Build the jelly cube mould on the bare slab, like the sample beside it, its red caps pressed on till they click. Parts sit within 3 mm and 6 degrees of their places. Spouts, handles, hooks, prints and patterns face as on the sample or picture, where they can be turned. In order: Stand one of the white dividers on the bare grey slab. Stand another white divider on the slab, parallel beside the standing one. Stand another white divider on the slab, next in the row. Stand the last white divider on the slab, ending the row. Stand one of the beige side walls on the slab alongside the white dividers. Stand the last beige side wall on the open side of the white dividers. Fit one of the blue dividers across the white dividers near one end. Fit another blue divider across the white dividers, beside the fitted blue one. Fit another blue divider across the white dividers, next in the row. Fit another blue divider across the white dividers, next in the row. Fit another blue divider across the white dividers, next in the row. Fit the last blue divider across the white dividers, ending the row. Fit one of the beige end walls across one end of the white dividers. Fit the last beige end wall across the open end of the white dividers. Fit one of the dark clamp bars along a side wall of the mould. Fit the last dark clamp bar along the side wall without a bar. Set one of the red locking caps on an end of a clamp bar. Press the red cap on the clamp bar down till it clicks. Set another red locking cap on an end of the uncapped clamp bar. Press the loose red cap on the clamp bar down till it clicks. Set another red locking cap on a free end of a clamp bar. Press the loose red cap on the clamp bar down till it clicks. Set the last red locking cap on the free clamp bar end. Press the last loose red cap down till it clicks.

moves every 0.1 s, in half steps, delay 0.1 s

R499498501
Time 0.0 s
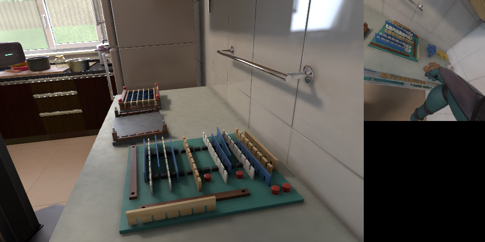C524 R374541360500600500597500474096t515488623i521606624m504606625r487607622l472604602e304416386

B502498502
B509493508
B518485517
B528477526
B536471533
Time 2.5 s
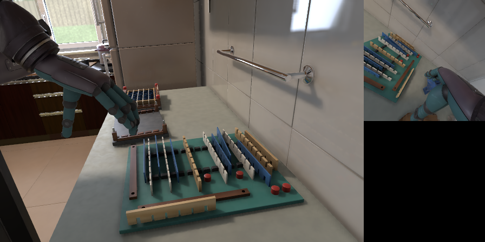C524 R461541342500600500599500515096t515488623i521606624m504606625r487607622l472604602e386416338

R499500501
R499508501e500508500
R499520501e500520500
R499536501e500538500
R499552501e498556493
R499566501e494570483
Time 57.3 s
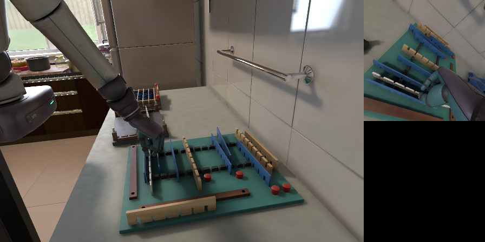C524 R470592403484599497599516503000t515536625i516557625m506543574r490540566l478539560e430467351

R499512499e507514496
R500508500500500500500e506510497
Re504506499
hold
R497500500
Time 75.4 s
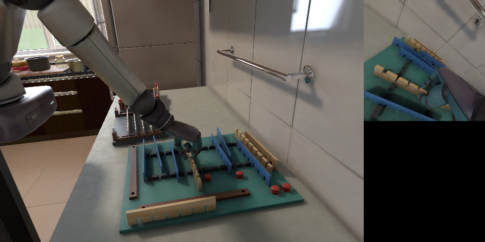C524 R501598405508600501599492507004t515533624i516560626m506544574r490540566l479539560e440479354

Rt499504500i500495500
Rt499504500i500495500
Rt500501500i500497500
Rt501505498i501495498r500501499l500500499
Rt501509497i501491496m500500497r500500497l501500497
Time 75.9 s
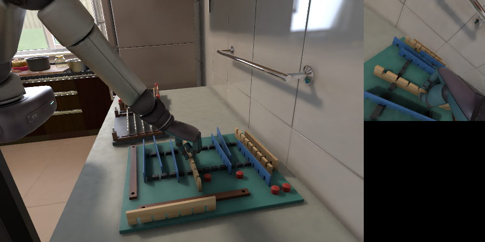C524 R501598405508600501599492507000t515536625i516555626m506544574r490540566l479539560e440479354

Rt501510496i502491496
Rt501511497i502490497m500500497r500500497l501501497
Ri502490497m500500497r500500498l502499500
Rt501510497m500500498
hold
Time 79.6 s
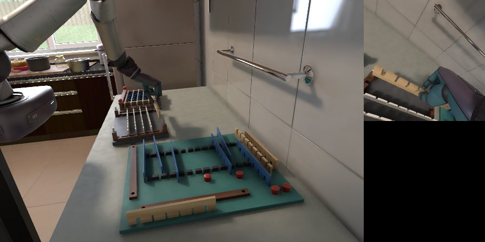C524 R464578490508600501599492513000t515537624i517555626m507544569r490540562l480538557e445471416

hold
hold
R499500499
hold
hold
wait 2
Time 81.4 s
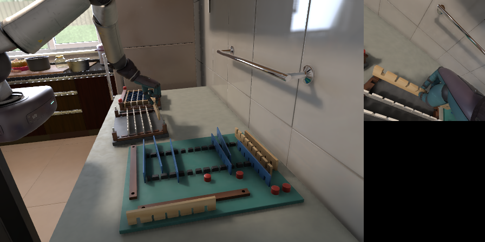C524 R463580492508600502599492513000t515537624i517555626m507544569r490540562l480538557e445474419

R497514497
R497514497499502499500
R499516496
R499514499497502497500
R500514497
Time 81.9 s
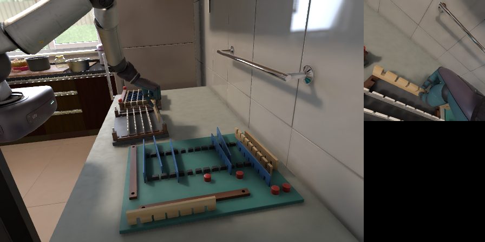C524 R463583492509600501599491513000t515537624i517555626m507544569r490540562l480538557e446476420

R499514499
R499514499499500499500
R497514497
R499514499499500499500
R499514499
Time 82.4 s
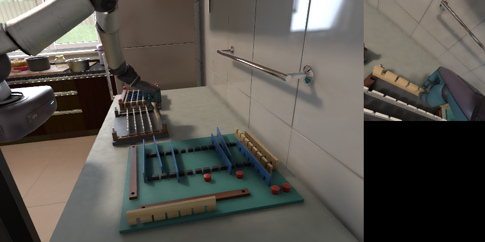C524 R463586492510600499599491513000t515537624i517555626m507544569r490540562l480538557e446478422

R497516500499500499500
R497516500497500500500
R497516500
R499514499
R499512499499500499500
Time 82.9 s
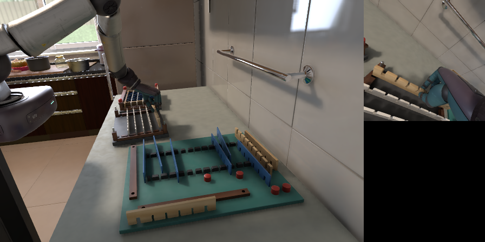C524 R463590492510599498599490513000t515537624i517555626m507544569r490540562l480538557e446480424

R499512499
R499512499
R497510500
R497506500
R496504501
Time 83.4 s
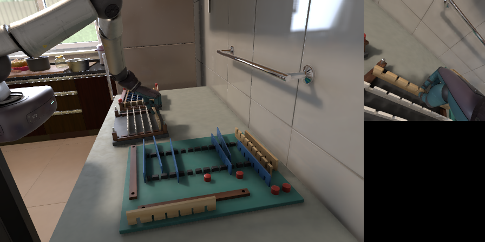C524 R463592492510599497599490513000t515537624i517555626m507544569r490540562l480538557e447482426

R497506500501500501500
R499508499504500501500
R499510496507500501500
R500510494
R500510494
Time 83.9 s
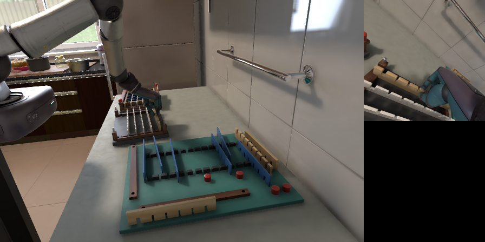C524 R462594493510599498599490513000t515537624i517555626m507544569r490540562l480538557e447483426

R500508494503500500500
hold
hold
hold
Rt501509497l500499501
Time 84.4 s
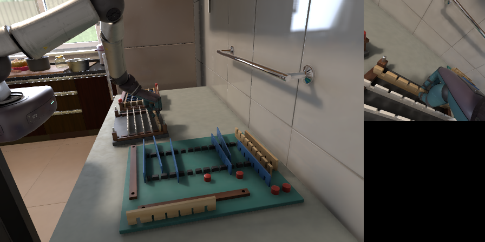C524 R463596492510600500599490513000t515537624i517555626m507544569r490540562l480538557e448484425

Rt500504499i500495499
R499500499t500499500i500501500l500501500
Rt500498500i500502500l500501499
R499498499t500496500i500504500
R499480499t500491500i499510499m500500502r500500501l500500501e501492490
R500456497t500493500m500500503r500500502
R506420491t500496500i499506500
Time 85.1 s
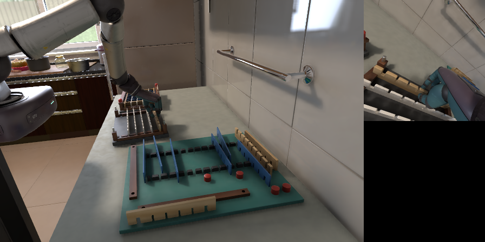C524 R463595492510600500599490513005t515532624i516560626m507544569r490540562l479538557e448484425

R518398481m500500502r500500502l500501501
R545408460i499500500m500500502r500500502
R572436434l500501501e496448415
R598468414500502500500r500500501e506470408
R610488403e510484406
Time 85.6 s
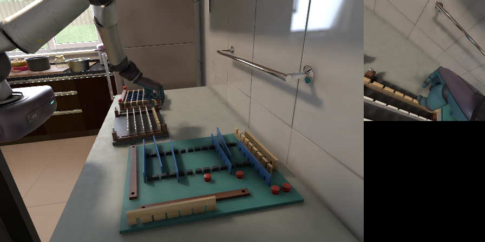C524 R468580488510600501599490512012t515528624i515565625m507543573r490540565l479539559e445473416

R614498399m500500501e510492412
R614500399500502500500e509496416
R616502398
R616502398503504500500
R616502398
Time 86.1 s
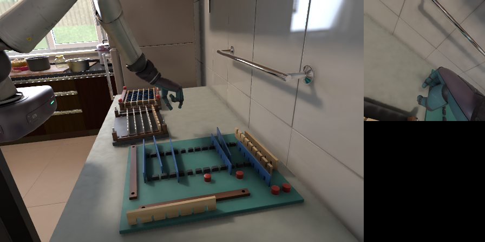C524 R490579470510600500599490511012t515528624i515565625m507543574r490540565l479539559e447471399

R616502398
R616502398501502499500e505516441
R616502398e506520445
R617504399500504500500e508526452
R617504399e509528459
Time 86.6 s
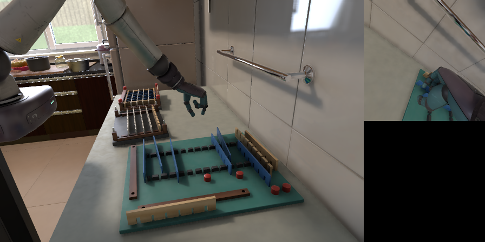C524 R512580451509600501599491510012t515528624i515565625m507543574r490540565l479539559e448472387

R616502401e511532463
R613502401501502499500
R609504405
R602506412
R591512421500502497500
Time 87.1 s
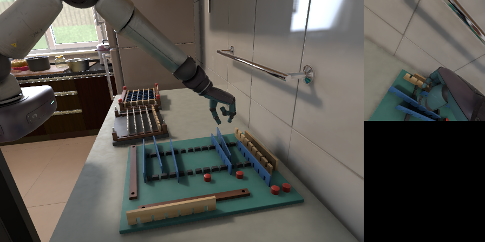C524 R534581432509600501599491508012t515528624i515565625m507543574r490540566l479539559e450478379

R578518431
R564528442
R549534455
R532538470
R518536484
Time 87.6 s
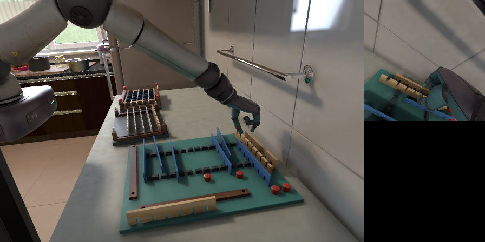C524 R549586419510600501599490507012t515528624i515565625m507543574r490540566l479539559e453488375

R507526493
hold
hold
hold
hold
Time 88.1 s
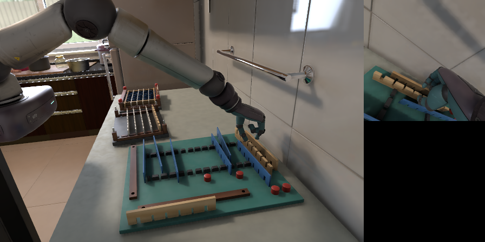C524 R552591417510600501599490507012t515528624i515565625m507543574r490540566l479539559e454493375

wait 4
R497498500
hold
hold
R497504500500502503500t500505500i501495500
R497510500500502506500t500504499i501496499
R497510500t499504500i500496500
Rt500503499i500497499
Rt500501500i500499500
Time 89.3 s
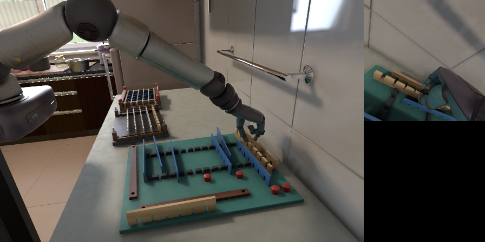C524 R551592417508600501599492506006t515532624i516561625m507543574r490540566l479539559e455494376

Rt500503499i500497499m500500499
Rt500498501i500502501m499500500
Rt500502500i500498500m500500499
Rt501506498i501494498m500500497r500501498l500500498
Rt500502500i500498500m500500501r500500501l500500501
Rt500498501i500503501l500500501
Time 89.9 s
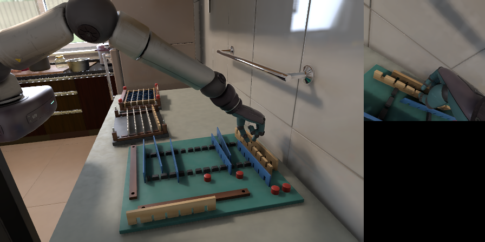C524 R551592417507600501600493506000t516537623i516556624m506544572r490540565l479539558e455495376

Rm500500502
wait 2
R499500499
R500502497
R500506497
R500510497
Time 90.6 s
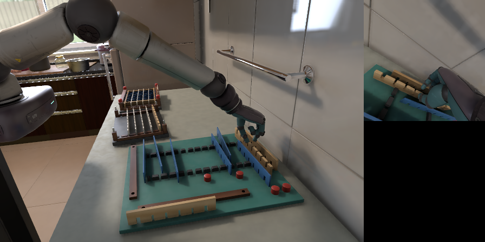C524 R551592417507600501600493506003t515534624i516560625m506543574r490540566l479539560e455495376

R499514499
R499514499
R499514499
R499514499
R497512500
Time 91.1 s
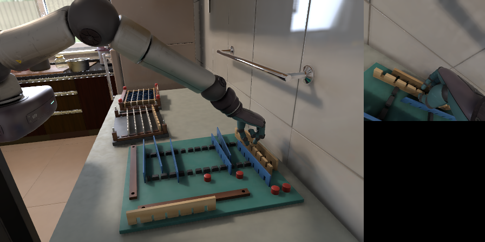C524 R552595417507600501600493506003t515534624i516560625m506543574r490540566l479539560e455496376

R497508500
hold
hold
hold
Rt500504500i500497500
Rt500506500i500495500
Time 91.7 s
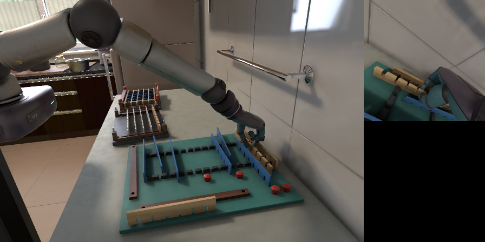C524 R552597417507600501600493506003t515534624i516560625m506543574r490540566l479539560e456498376

hold
Ri501495500
Rt500504498i501496498r500500499l500500499
Rt500508497i501492497m500500497r500500497l500500498
Rt501511496i501491496l501500497
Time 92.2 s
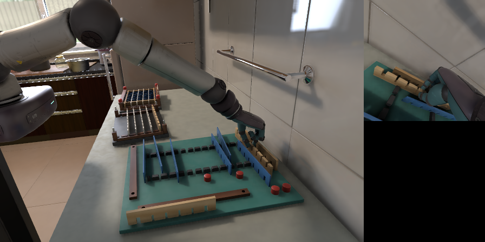C524 R552597417507600501600493506000t515537625i516556626m506543574r490540566l479539560e456497376

Rm500500497r500500497
Rm500500497r500500497l501501497
Rm500500497r500500497
Rm500500497r500500497l500500498
Rm500500497r500500497l500500498
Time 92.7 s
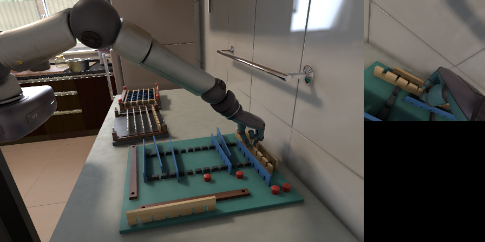C524 R552597417507600501600493506000t515538624i516556625m507544570r490540561l479540555e456498376

hold
Rm500500497r500501498l500501498
hold
Rm500500497r499501498l501500502
Rl501500502
hold
Rl501500501
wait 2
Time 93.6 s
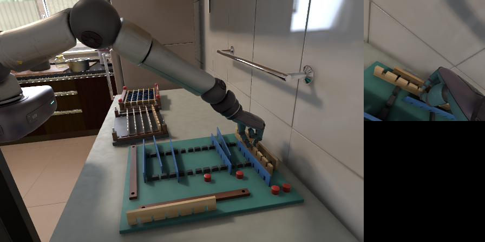C524 R552597417507600501600493506000t515538624i516556625m507544564r490541557l479540555e456498376

Rl501500501
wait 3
R499478499
R497452500
R493414502
R483390506
R451392522
R419410541
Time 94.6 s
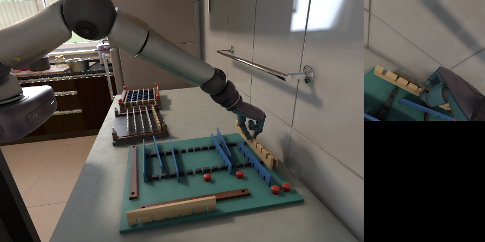C524 R551587417508600501600492506000t515538624i516556625m507544564r490541557l479540555e454491375

R388442556
R371470564500498500500e461410520
R362488567e465426522
R358496569e469440517
R357498570501498501500e473450519
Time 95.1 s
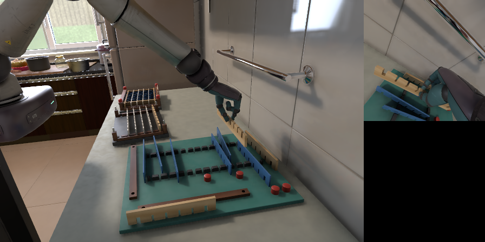C524 R532576427508600501599492507000t515538624i516556625m507544564r490541557l479540555e446473377

R355498572e476458519
R357500570500496500500e481466523
R357500570e485472527
R358498569500496500500e488476530
R357498570e492480537
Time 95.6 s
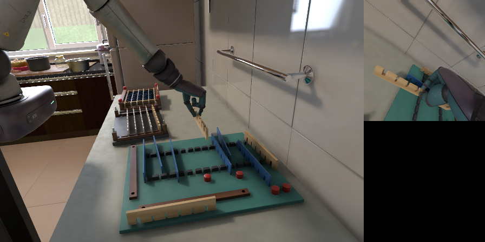C524 R506576441508600501599492508000t515538624i516556625m507544564r490541557l479540555e441464380

R358498569e495484543
R357500570e498490551
R358500569499498501500e500494558
R358500572499496501500
R358498569
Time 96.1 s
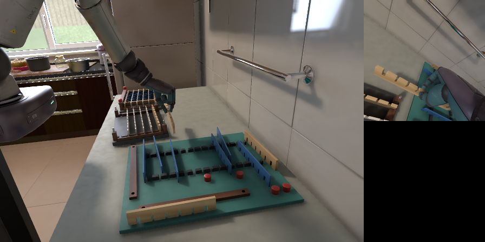C524 R479576455508600501599492509000t515538624i516556625m507544564r490541557l479540555e440461389

R358498569500496500500
R358498569
R361498569e502516593
R368500564500498500500
R376500559
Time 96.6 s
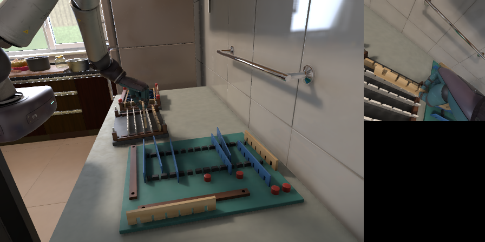C524 R452575468508600501599492511000t515538624i516556625m507544564r490541557l479540555e440462405

R388500553500498500500
R399500547
R413502541501498501500
R427506535
R445514525
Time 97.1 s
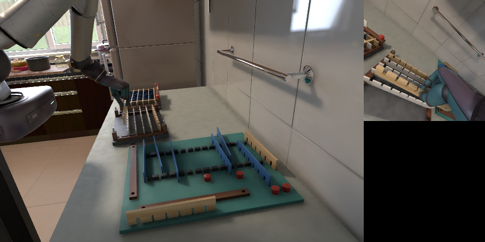C524 R431576479508600501599492512000t515538624i516556625m507544564r490541557l479540555e438465422

R462520516500498500500
R479518507
hold
hold
hold
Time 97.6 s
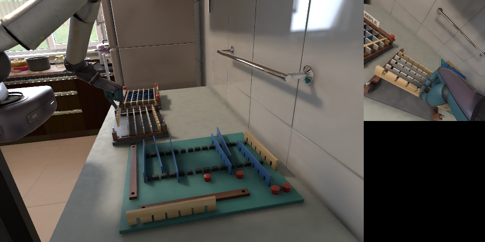C524 R424579483508600502599492513000t515538624i516556625m507544564r490541557l479540555e437469430

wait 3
R497500497
R497506497
R497510497497498500500
R497514497
R496514499e507516510
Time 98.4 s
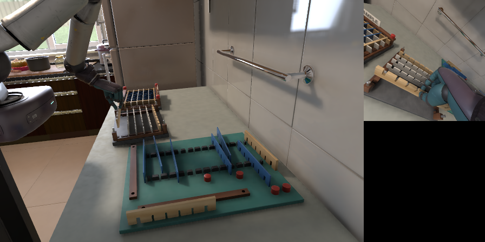C524 R424580483508600501599492514000t515538624i516556625m507544564r490541557l479540555e438470430

R496514496497498500500
R496514496
R496514496
R496514499499498499500
R497514500
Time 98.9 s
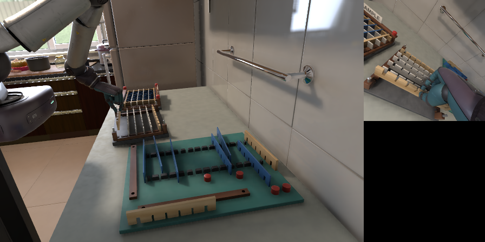C524 R423583482508600499599493515000t515538624i516556625m507544564r490541557l479540555e439472432

R497514500499498499500
R499514499
R499514499497500500500
R499514499
R499516499
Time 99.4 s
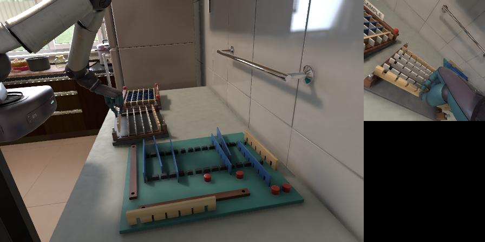C524 R423586483508600498598492516000t515538624i516556625m507544564r490541557l479540555e439475434

R499514499499500499500
R499514499
R499514499
R499514499
R499514499
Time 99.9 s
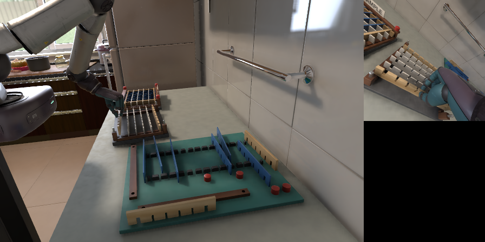C524 R423589483508600497598492516000t515538624i516556625m507544564r490541557l479540555e439477436

R497510500
R497506503
R497504503
R497506500
R499508499503500503500
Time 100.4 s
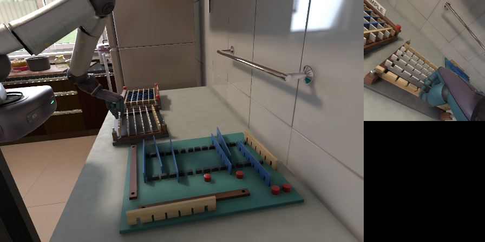C524 R423591483509600497598492516000t514539624i516556625m507544564r490541557l479540555e439479438

R499510496506500503500
R499510496
R499512496506500500500
hold
R499504499503500500500
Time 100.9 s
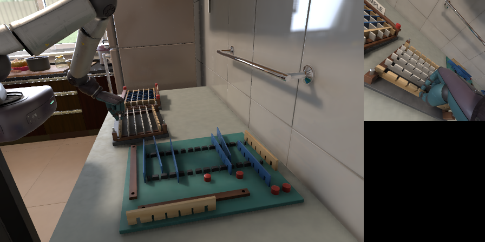C524 R423593483508600500598493516000t515539624i516556625m507544564r490541557l479540555e440480438

hold
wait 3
R499502499t501507498i501494498l500499501
Rt500502499i500498499l500500501
Rt500499500i500501500l500501500
R499498499t500496500i499503500l500501500
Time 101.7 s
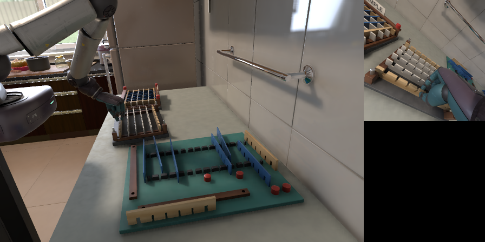C524 R423594483507600501598492516000t514538624i516557625m507544564r490541557l479540555e440481438

R499480496t500494500i499505500m500500501r500500501
R500456494t501487500i499512500m500501504r500498503l500500501e498470476
R505424483t501490500i500509500m500500504r500499506l500500502
R515406467500502500500i500505500m500497505r500500504
R534420433500504500500t500499500m499499506r500500503l500500502
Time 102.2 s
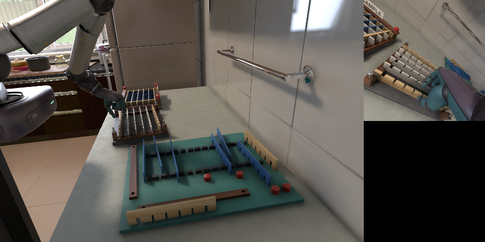C524 R423587482507600501598493516015t515526624i515568625m507544567r490539561l478540556e440477435

R551448402500506500500r500500502e504432390
R563478377500506500500m500501504r500500502e511450382
R569496369500506500500r500500502e511462380
R570502365501506499500r500500502l501499501e504466378
R571506363501508499500m500501501e497468377
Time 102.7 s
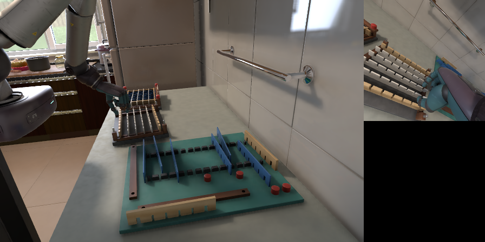C524 R434579463507600501599493512015t515526624i515568625m507543574r490540565l478540558e440464415

R570506362501508499500r500501501e488468374
R570506362500508500500l500499501e481470373
R569506363500506500500e474472375
R569506366500506500500e467474379
R566506372500506500500e463480386
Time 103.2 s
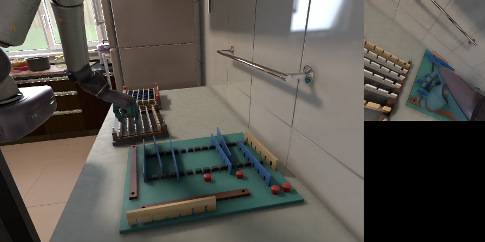C524 R448581438508600501599492508015t515526624i515568625m506544575r490540566l478539560e438458391

R562510379501506499500l501500500
R556514390501506499500
R549522403500506497500
R538530423
R527536440499504499500
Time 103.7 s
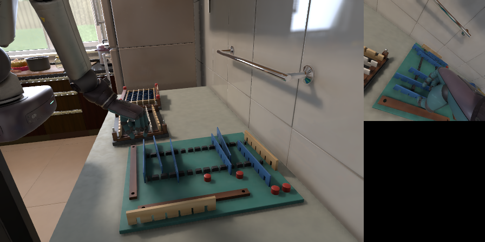C524 R459583416508600501600492504015t515526624i515568625m506544575r490540566l479539560e432456371

R518540462500502500500
R510538476
R504526490
R500514494
hold
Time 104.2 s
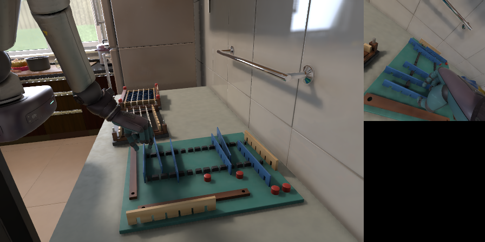C524 R463590410508600501600492503015t515526624i515568625m506544575r490540566l479539560e435463365

hold
hold
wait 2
R497512500t500504500i500496500
R497526500e522538491
R497540500t500504500i500496500e531552488
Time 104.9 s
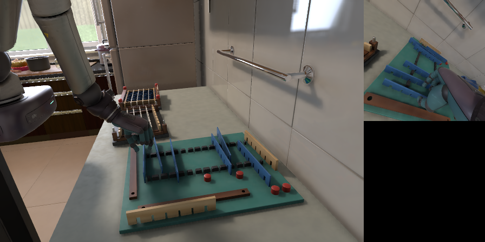C524 R462591410508600501600491503013t515528624i515566625m506544575r490540566l479539560e436464364

R499544499t500504500i500495500e532556490
R499532499e522542491
Rt500503500i500495500
Rt500504500i501495500
R499502499i501495500
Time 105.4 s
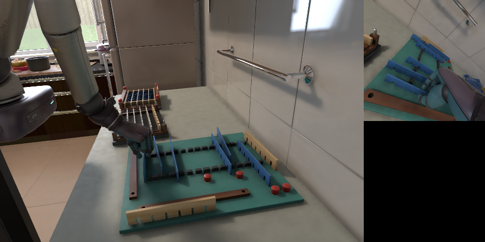C524 R462598410508600501600492503004t515533624i516560626m506544575r490540566l479539560e441472362

Rt500504500i501495500
R499500499t500504500i500495500
Rt500504500i500495500
Rt499504500
Rt500503499i501496498m500500499
